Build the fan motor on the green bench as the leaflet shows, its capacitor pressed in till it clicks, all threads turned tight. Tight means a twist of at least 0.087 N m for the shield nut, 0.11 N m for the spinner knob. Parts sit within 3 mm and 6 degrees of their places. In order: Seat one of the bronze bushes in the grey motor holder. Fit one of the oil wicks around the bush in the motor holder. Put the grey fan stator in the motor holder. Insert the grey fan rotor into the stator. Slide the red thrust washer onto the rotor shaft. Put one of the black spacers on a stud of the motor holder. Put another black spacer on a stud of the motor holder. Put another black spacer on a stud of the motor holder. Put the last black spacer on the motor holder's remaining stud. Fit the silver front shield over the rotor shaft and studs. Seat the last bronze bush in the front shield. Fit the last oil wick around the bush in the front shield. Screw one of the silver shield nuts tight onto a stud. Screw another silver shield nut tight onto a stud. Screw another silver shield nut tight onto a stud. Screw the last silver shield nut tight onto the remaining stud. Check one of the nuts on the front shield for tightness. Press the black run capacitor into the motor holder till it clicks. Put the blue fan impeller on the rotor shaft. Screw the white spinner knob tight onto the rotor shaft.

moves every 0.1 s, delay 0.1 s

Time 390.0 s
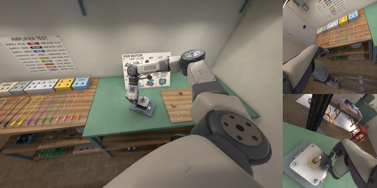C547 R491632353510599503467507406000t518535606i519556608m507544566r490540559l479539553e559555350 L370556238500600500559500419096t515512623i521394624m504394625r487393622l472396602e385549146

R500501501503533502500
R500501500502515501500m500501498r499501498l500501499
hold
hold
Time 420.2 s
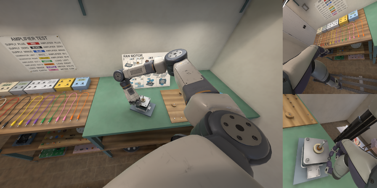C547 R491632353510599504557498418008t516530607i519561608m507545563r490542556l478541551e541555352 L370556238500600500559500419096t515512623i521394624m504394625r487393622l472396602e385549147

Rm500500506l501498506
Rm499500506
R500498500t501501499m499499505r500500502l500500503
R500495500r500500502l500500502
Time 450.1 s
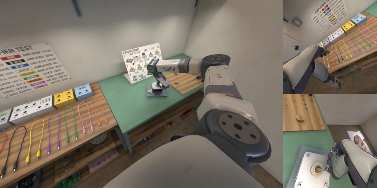C547 R542631389492599507596509473000t518535606i519555608m506545563r490541557l478541551e580556343 L370555238500600500559500419096t515512623i521394624m504394625r487393622l472396602e385550147

Rt500500501i501500500m500500501r500499501l500499500
R501500500501490499500t500498500i501501500r500499501l500499501
R501500501502472498500t500496500i501503500
R502500501504454497500
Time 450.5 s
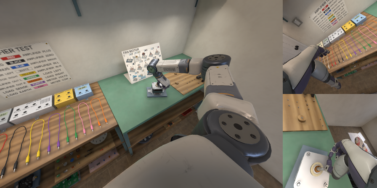C547 R542631389493599507598509480002t518534606i520556608m506545564r490541557l478541551e581556342 L370556238500600500559500419096t515512623i521394624m504394625r487393622l472396602e385550147

R501499501505441496500
R501498501505435496500t500502501i499503500m500499505r500499504l501499503e539494475
R500498501505433496500m500500506
R500499502505432496500i498502499m500500506
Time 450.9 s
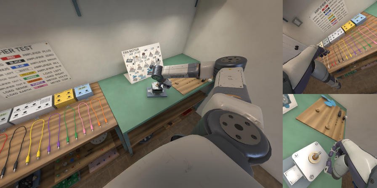C547 R543631390492599507585503553005t518532606i520559608m506544566r490540559l478540553e591555336 L370556238500600500559500419096t515512623i521394624m504394625r487393622l472396602e385550147

R500501501506431496500i499501500m500500506r500501504l500500502
R500502501506435496500i499500500
R500501501506441497500m500500502r500501503l500500502
R500501501505447497500m500500501r500500502
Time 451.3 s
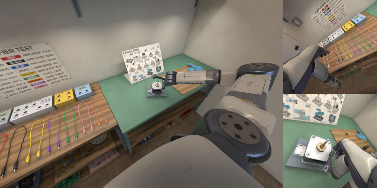C547 R542632390493600507514495599004t518533607i518561608m506544573r490541564l478540556e607554322 L370556238500600500559500419096t515512623i521394624m504394625r487393622l472396602e385550147

R500500502503464498500l500500502
R500499502502482500500r500499501
Rl500500502
R500500500r500500501
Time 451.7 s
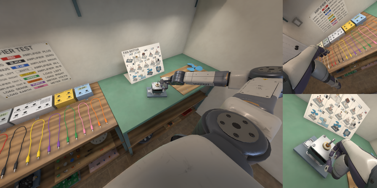C547 R542632390493599507473491596004t518533607i518561608m507544573r490540565l478540558e612554315 L370556238500600500559500419096t515512623i521394624m504394625r487393622l472396602e385550147

Rl501500501
Rt500499500i501495500m500500501
hold
Ri501495500
R500500500500501500500i501495500
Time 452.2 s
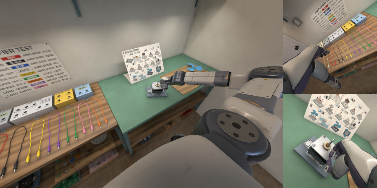C547 R542632390492599507473491596003t518533607i519557608m507544574r490540566l479540559e612554315 L370556238500600500559500419096t515512623i521394624m504394625r487393622l472396602e385550147

R500500500500503500500t500503498i500498498
R500500500499508500500t500506497i500496496m500500497r500500497l500500498
R501500499498518501500t501507497i501495496
R501500499497532502500t500505498m500500497l501500497
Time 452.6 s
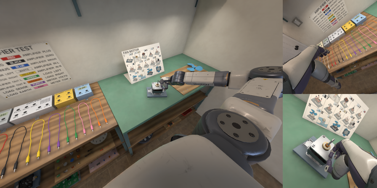C547 R542632390492599507477491597001t518534606i519556608m507544574r490540566l479540559e612554315 L370556238500600500559500419096t515512623i521394624m504394625r487393622l472396602e385550147

R501500499497546503500t500503499i501496498m500500497r500500497
R500501499496558504500i500495498m500500497l501500498
R500501499495565504500t500504498i500494497m500500497r500500497l500500498e462501541
R500501498494567504500t501506498m500500497r500500497l500500498 Le500500500
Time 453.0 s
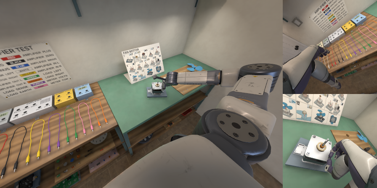C547 R543632390492599507531496595000t518535606i519556608m507544570r490540562l479540556e606555323 L370556238500600500559500419096t515512623i521394624m504394625r487393622l472396602e385550147

R499500498494567504500t501507497i502493496m500500497l500500498e455498539
R499501498494568504500m500500497r500501497l500501498
R499500499494565504500t501508496i502492495m500500497l500501498
R498500500494561504500t501508496m500500497
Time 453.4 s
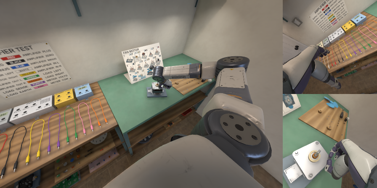C547 R543631389491599508592505538000t518535606i520555608m507544566r491540559l479540553e591554337 L370556238500600500559500419096t515512623i521394624m504394625r487393622l472396602e385550147

R498500500495550503500i500492495m500501498r499501498l500501499
R499500500497530502500
hold
hold
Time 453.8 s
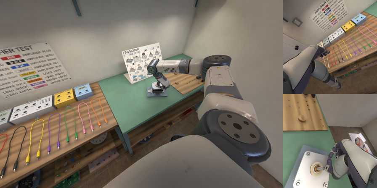C547 R542631389492599507596509474000t517535606i519556608m507545563r490542556l478541551e581557342 L370556238500600500559500419096t515512623i521394624m504394625r487393622l472396602e385550147

Rt501505498i501494497r500502499l500500499
Rt501503499i501496498r500501499
Rt500501499i500498499l500501500
R500500501500498500500t500499500i500501500r500499501l500500501
R501500501501485499500t500497500i500503500r500499501e505494498
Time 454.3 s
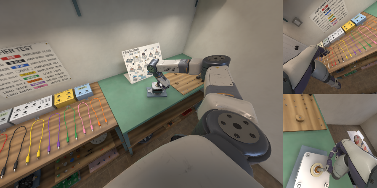C547 R542631389492599507596510472000t518535606i519555608m507545563r490543556l478542551e581557342 L370556238500600500559500419096t515512623i521394624m504394625r487393622l472396602e385550147

R501501501503468497500
R501500501504450496500
R501499501505440496500t500500501i499503500m500499502r500499502l501500501
R501498501505435496500t500501500m500499506r500498503l501498503
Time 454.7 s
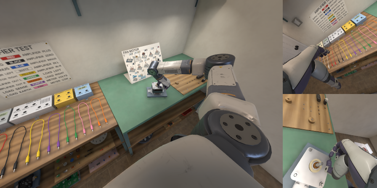C547 R543631389493599507600507507005t518532606i519558608m507545563r490542557l478542552e585555340 L370555238500600500559500419096t515512623i521394624m504394625r487393622l472396602e385550147

R501499501505435496500m500498507r500499506l500499503
R500500501505435496500t500501500m500499507r500499504l500498505
R500501501505435496500m500500505
R500501501506436496500r500500502l501499504
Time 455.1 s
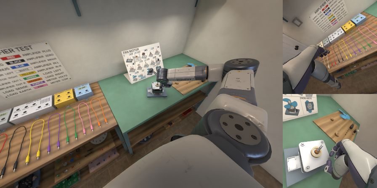C547 R543631390492600506560500580004t518533606i518561608m507543570r490540562l478540555e600555329 L370555238500600500559500419096t515512623i521394624m504394625r487393622l472396602e385550147

R500501501506438497500r500500502l501500502
R500500502505453498500m499501501r500500502l501500502
R500499502503474499500r500500502
Rm500500501
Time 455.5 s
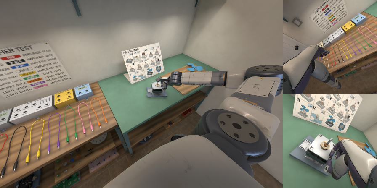C547 R542632390493600507487492599004t518533606i518561608m507543573r490540564l479539559e611554317 L370555238500600500559500419096t515512623i521394624m504394625r487393622l472396602e385550147

Rm500500501
R501500501500501501500r500500501
Rt500505500i501494500
R501500500
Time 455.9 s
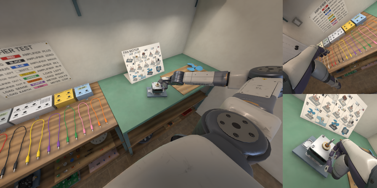C547 R542631390493599507480491598004t518533606i518561608m506543574r490540565l479539560e612554315 L370555238500600500559500419096t515512623i521394624m504394625r487393622l472396602e385550147

Rt500499500
Ri500497499
R500501501499502500500t500501498i500496497m500500499r500500499
R500501500499507500500t500506497i501494496m500500497r500500497l500500498
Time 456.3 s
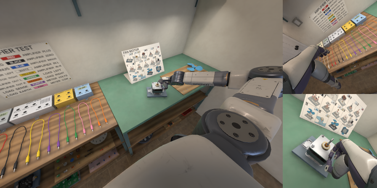C547 R543631390492599508481491598001t518534607i519556609m506543574r490540566l479539560e612554315 L370555238500600500559500419096t515512623i521394624m504394625r487393622l472396602e385550147

R500500499499515501500t501509496i502492495
R500500499498529502500m500500497r500500497l501500497
R500500499497542503500t501508496i502492496m500500497r500500497l501501497
R500500499496554504500m500500497r500500497e473501533
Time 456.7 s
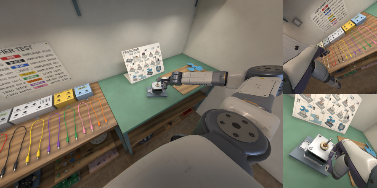C547 R543631390492599507499493600000t518535606i519555608m506543571r490540563l479539557e610554318 L370555238500600500559500419096t515512623i521394624m504394625r487393622l472396602e385550147

R499500499495561504500m500500497r500500497l500500498
R499500499495565504500m500500497r500500497l500500498e457498542
R499500499495565504500
R499499499494566504500t502508496m500500497r500501498l500501498
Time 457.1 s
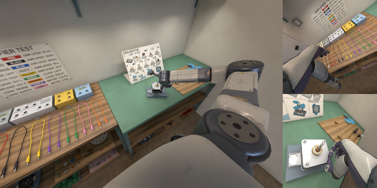C547 R543632390491599507567500574000t517535606i521554608m506544567r490540560l479540554e599555330 L370556238500600500559500419096t515512623i521394624m504394625r487393622l472396602e385550147

R499499499494565504500e460502527
R499499499494560503500
R499499500495551503500m500501498r499501499l500501498
R499499500497532502500
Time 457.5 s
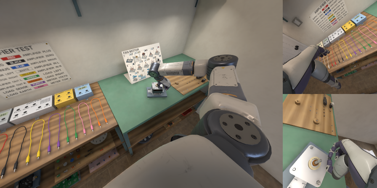C547 R543632389492599508600508500000t517535606i521554607m506544564r490541558l479541553e584555341 L370556238500600500559500419096t515512623i521394624m504394625r487393622l472396602e385550147

hold
Rt503508496r500501499
hold
hold
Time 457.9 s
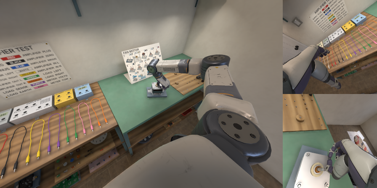C547 R542632389492599507596509473000t517535606i521554608m506545563r490541557l478541551e580556343 L370556238500600500559500419096t515512623i521394624m504394625r487393622l472396602e385550147

Rt501504498i499496498
Rt499500500i500501500r500499500
R501500501501488499500t499497500i500502500
R501500501502470498500t500496501i501503500
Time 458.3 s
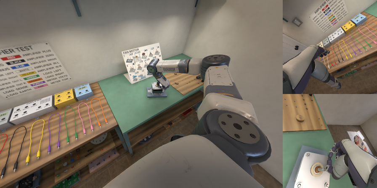C547 R542632389492599507596509473000t517535606i520555608m506545563r490542556l478541551e580556343 L370556238500600500559500419096t515512623i521394624m504394625r487393622l472396602e385550147

R501500501503452497500e523493488
R501499501504441496500t500498500i500503500m500500501r500500501l500500501
R501498501505435496500t501502500i499503500m500499505r500499502l500500503
R501498501506432496500i498503500m500500506r500499506l500499503
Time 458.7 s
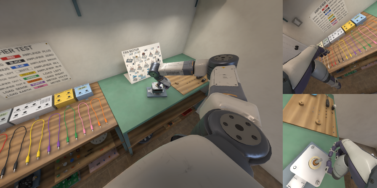C547 R543631390492599507597506525005t517531607i521558608m506545563r490541557l478541551e588554339 L370556238500600500559500419096t515512623i521394624m504394625r487393622l472396602e385550147

R500500501506431496500m500500506r500499505l501498506
R500501501506431496500i498501500m500500506l500499503
R500502501506435496500r500500502l500500503
R500501501505442497500r500500502l500500502
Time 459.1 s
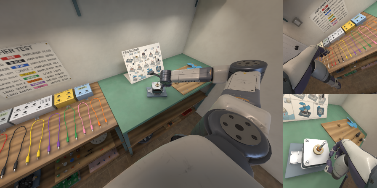C547 R542631390492600506542497591004t518533607i519561608m506544570r490540562l478540556e604554325 L370555238500600500559500419096t515512623i521394624m504394625r487393622l472396602e385550147

R500501501504450497500
R500500501503466499500m500500501r500500502
R500500501502484500500
R500500501501496501500r500501501l501500501
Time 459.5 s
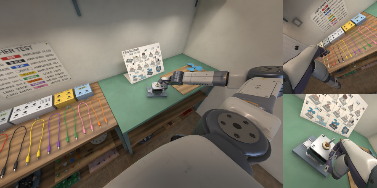C547 R542632390493600507477492597004t518533607i518561608m506544573r490540564l478540558e612554315 L370555238500600500559500419096t515512623i521394624m504394625r487393622l472396602e385550147

hold
hold
Rt500505500i501495500m500500501r500500501
hold
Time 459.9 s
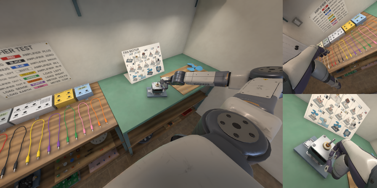C547 R542632390492599507473491596004t518533607i518561608m506544573r490540565l479540559e612554315 L370556238500600500559500419096t515512623i521394624m504394625r487393622l472396602e385550147

R500500501500501500500t500499500i501494500
R500500501500502500500t500498499
R500500501499506501500t500502498i500497498m500500499r500500499
R500500500499514501500t501507496i501495496m500500497r500500497l500500498
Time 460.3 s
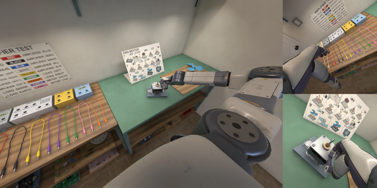C547 R542632391492599508475491596002t518533607i519556609m506543574r490540566l479540559e612554315 L370556238500600500559500419096t515512623i521394624m504394625r487393622l472396602e385550147

R501500499497528502500
R500500499497542503500t501506498i501496498m500500497r500500497l500500497
R500500499495555504500t500506498i500495498m500500497r500500497
R500500499495563504500t500507497i500494497m500500497r500500497l501500498e464499540 Le500501500
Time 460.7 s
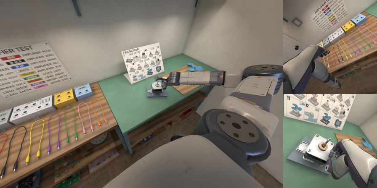C547 R543632390492599507515494599000t518535606i519556608m506544571r490540563l479540557e609554319 L370555238500600500559500419096t515512623i521394624m504394625r487393622l472396602e385550147

R500500499494567504500t501508496i501493496m500500497r500500497l501501498
R500500499495567503500m500500497r500500497l501501498
R500500499494568503500t502509496i502493496m500500497l500500498
R499500499494567504500m500500497r500501497l500500498e458503529
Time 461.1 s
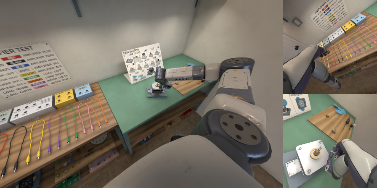C547 R543632390491599508584503554000t517535606i519555608m506544567r490540559l479541554e596555333 L370556238500600500559500419096t515512623i521394624m504394625r487393622l472396602e385550147

R499500499494562504500m500500497l500500498
R499499499495555503500
R500500500496536502500
R500500500i500493495m500501499r499501499l500501499
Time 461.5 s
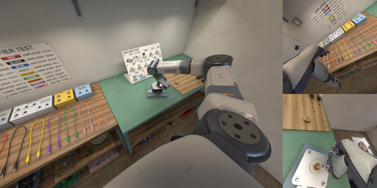C547 R542632389493599508597509479000t517535606i520555608m506544564r491541557l479540552e582556342 L370556238500600500559500419096t515512623i521394624m504394625r487393622l472396602e385550147

hold
hold
Rt501505497i500495496r500502499l500501499
Rt501503499i500498499r500501500
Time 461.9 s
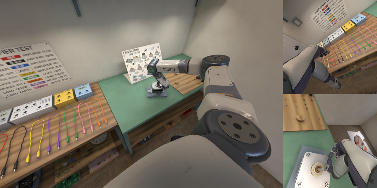C547 R542632389492599507596509473000t517536606i519555608m506545563r490542556l478541551e580557343 L370556238500600500559500419096t515512623i521394624m504394625r487393622l472396602e385550147

Rt500500501i501500500r500499500l500499500
R501500500501490499500t500498500i500502500r500499501l500499501e503494499
R501500501502472498500t500496501i500503500 Le503498498
R502500501503454497500t500497500
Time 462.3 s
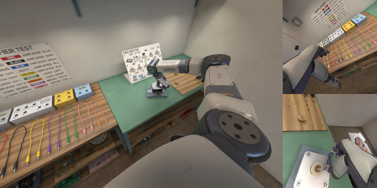C547 R542632389493599508598509480002t517534606i519556608m506545563r490541556l478541551e581556343 L370556238500600500559500419096t515512623i521394624m504394625r487393622l472396602e385550147

R502499501504441496500
R502499501505435496500t500501500i500503500m500499504r500499502l501499502
R500498501506432496500m500499505r500499504l501498502
R500499501506432496500l501499502
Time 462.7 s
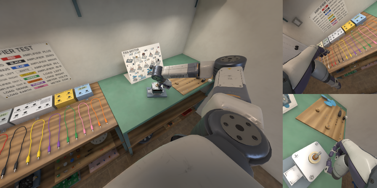C547 R543632390492599507585503553005t517532607i519560608m506544565r490541558l478541553e591554336 L370556238500600500559500419096t515512623i521394624m504394625r487393622l472396602e385550147

R500500502506431496500t500501499l500500502
R500501502505434496500m500500503r500500502l500500502
R499501501505440496500i499500500m500500504r500500502
R499501501505447497500r500500502l500500502
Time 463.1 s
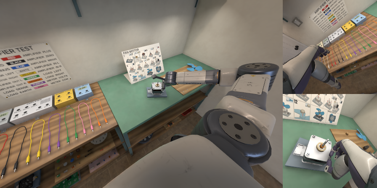C547 R542632390493600506514495599004t517533606i519561608m506543569r490541561l478540555e607554322 L370556238500600500559500419096t515512623i521394624m504394625r487393622l472396602e385550147

R500500501504464499500r500500502
R500499502502483501500m500500502r500500502l500500502
Rr500500502
R500500501m500500502r500500502l501500502
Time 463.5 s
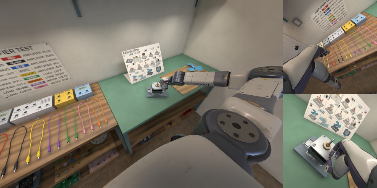C547 R542632390493599507473491596004t517533606i518561608m506543572r490541564l478540557e612554315 L370556238500600500559500419096t515512623i521394624m504394625r487393622l472396602e385550147

Rr500500502
Rt500504500i501494499m500500501l501500502
hold
Rt500500501
R500500500500501500500t500498500
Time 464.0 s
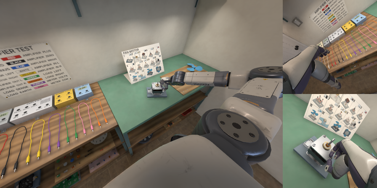C547 R542632390492599507473491596000t517535606i519557608m507543574r490541566l479539559e612554315 L370556238500600500559500419096t515512623i521394624m504394625r487393622l472396602e385550147

R500500501500504500500t500501499i500498499l500500499
R500500500499509500500t501506496i501495497m500500497r500500497l500500497
R500500499498519501500t501509496i501493496
R500501499497533502500m500500497r500500497
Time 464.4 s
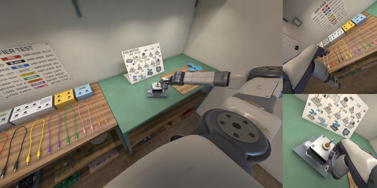C547 R543632391492599507478491597000t517534606i519556607m507543573r490540565l479540559e612554315 L370556238500600500559500419096t515512623i521394624m504394625r487393622l472396602e385550147

R500501499496548503500i502492496m500500497r500500497l501501498
R500501499496559504500m500500497l501501498
R500501499495565504500t501508496m500500497r500500497l501501498e462503541
R499501499495567504500m500500497r500500497l500500498
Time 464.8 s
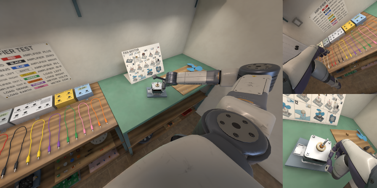C547 R543632390492599507533496594000t518535606i520555608m507543569r490540561l479540556e606555323 L370556238500600500559500419096t515512623i521394624m504394625r487393622l472396602e385550147

R499501499494567504500
R498501499494568504500m500500497r500501497l500500498e456501533
R498501499494566504500
R498501500494561503500
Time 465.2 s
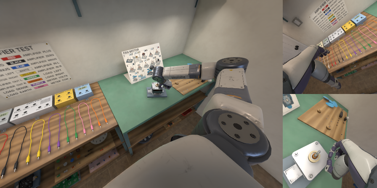C547 R543632390491599508593505536000t517534606i521555608m507543566r490541559l479540553e591556337 L370556238500600500559500419096t515512623i521394624m504394625r487393622l472396602e385550147

R498501500495548503500m500501498r499501498l500501498
R499501501497527502500
hold
R500501501
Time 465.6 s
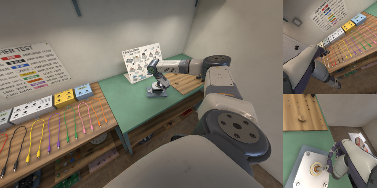C547 R542632389492599507596509474000t517535606i521555608m507544563r490542556l478541551e581557342 L370556238500600500559500419096t515512623i521394624m504394625r487393622l472396602e385550147

hold
Rt502507497i500493496r500501500
Rt501503499i500497499
R500501501500498500500t500499500i500501500r500499500
